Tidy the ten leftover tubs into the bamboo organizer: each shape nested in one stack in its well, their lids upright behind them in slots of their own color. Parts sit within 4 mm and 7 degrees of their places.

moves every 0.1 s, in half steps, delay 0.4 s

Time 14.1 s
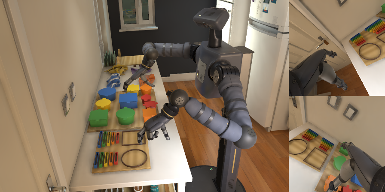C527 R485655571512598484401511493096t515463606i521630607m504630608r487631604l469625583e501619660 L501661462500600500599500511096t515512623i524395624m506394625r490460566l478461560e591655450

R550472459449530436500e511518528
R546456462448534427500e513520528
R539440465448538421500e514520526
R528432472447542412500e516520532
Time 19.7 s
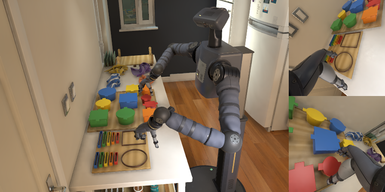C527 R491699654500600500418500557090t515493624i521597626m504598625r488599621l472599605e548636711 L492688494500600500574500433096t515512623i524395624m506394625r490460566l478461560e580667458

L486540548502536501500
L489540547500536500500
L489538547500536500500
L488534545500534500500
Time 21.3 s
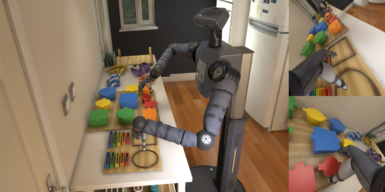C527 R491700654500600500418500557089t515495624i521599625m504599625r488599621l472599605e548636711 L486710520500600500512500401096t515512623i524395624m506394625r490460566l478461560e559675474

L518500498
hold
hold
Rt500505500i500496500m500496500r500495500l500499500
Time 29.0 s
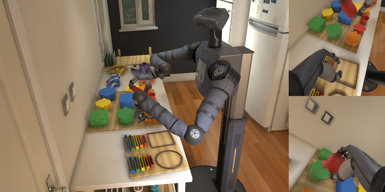C527 R479665595454589496411454502071t515506625i521592626m505593625r488586621l472589609e512644676 L495683541557581515570462440042t515475624i523433625m506403626r490459566l479461560e545668479

L458468533496472475500m500512500e458464533
L458468533498472476500t501483496i499508498m500506498r500500499l500500498e459458530
R500500500 L457468531498474476500t500499500i501500500m500501500r500501500l500500499e462458533
L457468531499474474500t500502500i500499500m500502500r500500501
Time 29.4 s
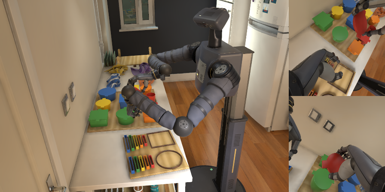C527 R477661589448585494415448498071t515506625i521592626m505593625r488586621l472589609e509643671 L486676548568569527572447455037t515476624i523431626m506418626r490460566l479461560e533660484

L457468531497472473500r500500501l500500501
L458468531496472475500
Rt502540493m500485499r500496500 L460468532498474476500e472460541
L460468534498474476500e473448537
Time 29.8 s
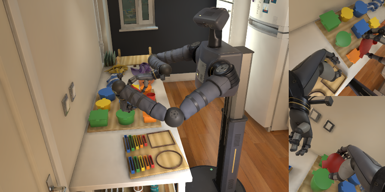C527 R477661589448585494415448498071t515506625i521592626m505593625r488586621l472589609e509643672 L476668556573555540568433470020t515467623i523435625m506429625r490460565l479461559e524651491

L458468531496472475500e473440539
Rt502541492i498475499r501497500 L473476539498476478500e482458536
L493486548498480482500e492486527
L513498545500486489500
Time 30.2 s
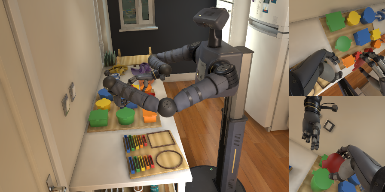C527 R477662589448585494415448499071t515506625i521592626m504592625r488586621l472589609e509643672 L467661563573541554557420484029t515475624i523431625m506431625r490460566l479461560e517643501

L523506534
L519508518
R501500498 L509504505
hold
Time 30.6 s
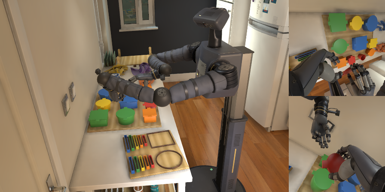C527 R477662589448585494415448498071t516506625i521592626m504592625r488586622l472589609e509644672 L461656573568531567545411495029t515475624i523431625m506431625r490460566l479461560e513634509

hold
hold
hold
L518502515497500501500
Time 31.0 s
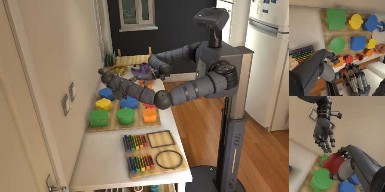C527 R477661589448585494415448498071t516506625i520592626m504592625r488586622l472589609e509644672 L464657577567529569544410496029t515475624i523431625m506431625r490460566l479461560e514638508

L534506528497500503500
L536510530497500503500
L528510528
L515506516
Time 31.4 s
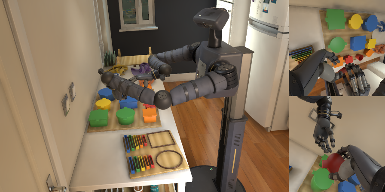C527 R477662589448585494415448498071t516506625i520592626m504592625r488586622l472589609e509644671 L464657577567529568544410496029t515475624i523431625m506431625r490460566l479461560e514638508

hold
L500500500
Lt500497500i500504500m500504500
Lt500496500m500505500
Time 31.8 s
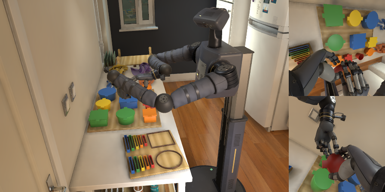C527 R477661589448585494415448498071t516506625i520592626m504592625r488586622l472589609e509644671 L471658584566532568545411498029t515475624i523431625m506431625r490460566l479461560e515642506

Li500505500m500505500
Lt500497500i500505500m500505500
Lt500497500i500505500m500505500
Lt500497500i500505500m500505500
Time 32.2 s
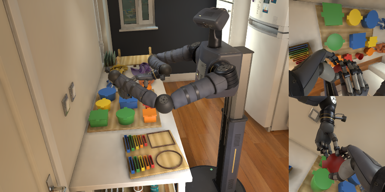C527 R477662589448585494415448498071t516506625i520592626m504592625r488586622l472589609e509644671 L472659584566532568545411498028t515475624i523432625m506431625r490460566l479461560e515643506

Lt500497500i500505500m500505500
Lt500497500i500505500m500505500
Lt500497500i500505500m500505500
Rt501542492i499475499r500496500 Lt500496500i500505500m500505500
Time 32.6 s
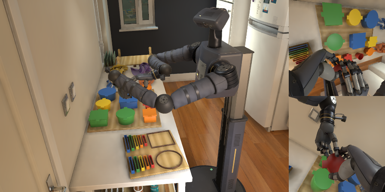C527 R477662589448585494415448498071t516506625i520592626m504592625r488586622l472589609e509644671 L472659584566532568545411498017t515470624i523438625m506438625r490460566l479461560e515643506

Li500505500m500505500
Lt500496501i500504500m500504500
Lt500496500i500501499m500501499
Lt500495500
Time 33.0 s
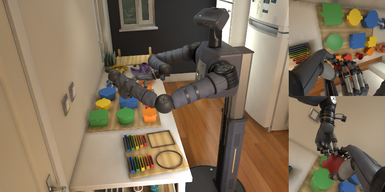C527 R477661589448585494415448498071t516506625i520592626m504592625r488586622l472589609e509644671 L472659584566532568545411498008t515467624i523444626m506444626r490460566l479461560e515643506

Lt501484494i498510496m499509495r500500498l500500499
Lt504470485i495518492m498518490r500500497l500500497
Lt506460475i493525488m498524486l501500497
Li492523488m498522486r500500497
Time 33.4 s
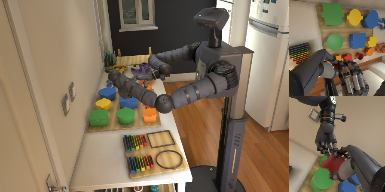C527 R477661589448585494415448498071t515506625i520592625m504593625r487586622l472589609e509644671 L472659584566532568545411498001t515464625i524447626m506448626r490460566l479461560e515643506

Li491521489m497520487r500500497l501499498
Lt506460475l500500498
Lr500500497l500500498
Lr500500497l500500498
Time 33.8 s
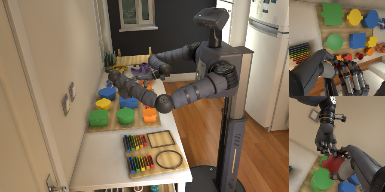C527 R477661589448585494415448499071t515506625i520592625m504593625r487586622l472589609e509644671 L472659584566532568545411498000t516461624i526450625m507449625r490460564l479461557e515643506

hold
Lr500499497l500499498
hold
hold
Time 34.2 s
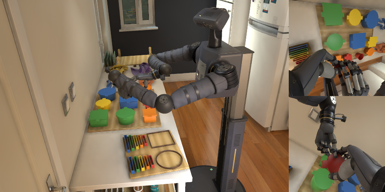C527 R477661589448585494415448499071t515506625i520592625m504593625r487586622l472589609e509644671 L472659584566532568545411498000t515461624i524449625m507449625r490460560l479460555e515643506

Rt500522499i500487501m501492500r501498500 Li493522488r499499499l500499499
Rt500499500i500499500m500499500r500499500
Rt500499500i500501500m500501500r500502500l500501500
Rt500498500i500503500m500503500r500503500l500503499 Lr500499499l500499499
Rt500498500i500504500m500504500r500505500l500504498
Rt500490499i500508500m500508500r500510500l500508497
Rt500487499i500509499m500511500r500511500l500508497
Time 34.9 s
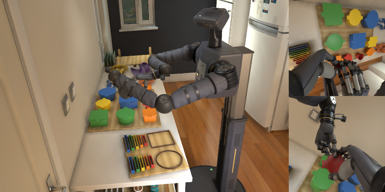C527 R477661589448585494415448499074t516504625i521593626m504593626r487586622l472589609e509644671 L472659584566532568545411498000t515461624i524449625m507450625r490459557l478459552e515643506

Rt500490500i500505500m500506500r500510500
Rt500497500i500499500m500500499l500506497
hold
Rm500498500l500504498
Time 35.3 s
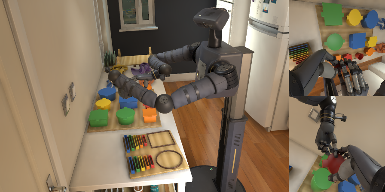C527 R477662589448585494415448498087t516498624i521601626m504600626r487594622l472593608e509644671 L472659584566532568545411498000t515461624i524449625m507450625r490458556l478458551e515643506

hold
hold
hold
R508488501
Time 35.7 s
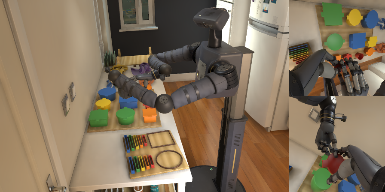C527 R477662589448585494415448498095t516491624i521601625m504602625r487602622l473599605e509644671 L472659584566532568545411498000t515461624i524449625m507450625r490458556l478458551e515643506

R520470503
R529472515500498494500t499502500i500499500r501496500l500497502 L495508492
R531496537503496482500t500514503i500493502m500497501 L486520480497502503500
R528526555506494472500t500504500i500496500m500497500r500498500l500498501 L488530457493504508500
